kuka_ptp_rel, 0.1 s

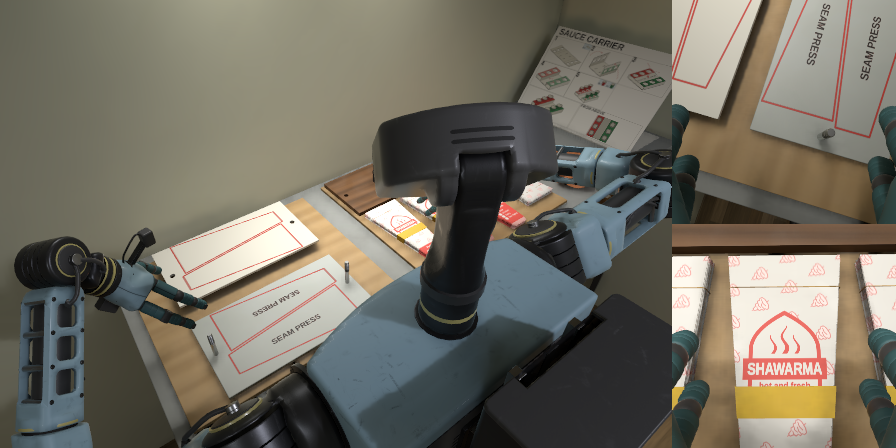R joints 55 102 -68 114 -99 42 -71, 471 -473 862, 57 0 -82, -1 -100 0, 103, tips 19 -60 131, 19 60 131, -19 60 131, -19 -60 131. L joints 39 50 -12 110 -88 102 -124, 463 221 971, 15 -55 -82, -96 -26 0, 112, tips 19 66 131, 19 -66 131, -19 -66 131, -19 66 131. Torso joints 601. Base. Camera -144 270 1562, 64 -42 -64, -58 -81 -4

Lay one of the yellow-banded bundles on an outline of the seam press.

R: PTP_REL {A1 -0.52, A2 -0.33, A3 -0.67, A4 -0.36, A5 -0.66, A6 -1.06, A7 0.24}
R: GRIP(97.1)
R: SET_thumb({thumb_x 0.0, thumb_y 6.5, thumb_z 0.2})
R: SET_index({index_x 0.0, index_y -6.9, index_z 0.3})
R: SET_middle({middle_x 0.0, middle_y -6.9, middle_z 0.3})
R: SET_ring({ring_x 0.0, ring_y 6.9, ring_z 0.4})
